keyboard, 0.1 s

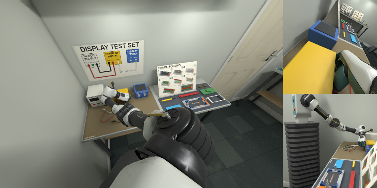R -143 686 584, 2 97 23, 99 -5 13, 2, tips 14 35 105, 18 59 108, 6 45 63, -10 44 56, -22 42 51. Base. Head -55 46. Camera 707, 0 72 69, 100 0 0

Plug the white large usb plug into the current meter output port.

> w1 x2
